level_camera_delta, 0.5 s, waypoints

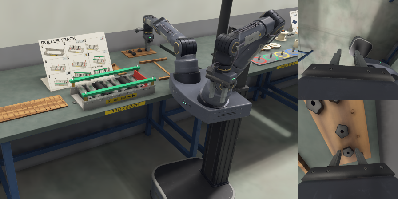R 41 953 2477, 0 100 0, -33 0 95, 44. L 310 648 1192, 0 100 0, -68 0 73, 43. Base. Camera 981, 3 49 87, 100 -6 0

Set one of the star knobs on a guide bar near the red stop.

R500505500499500500482 L500500500500500500500 B500500500
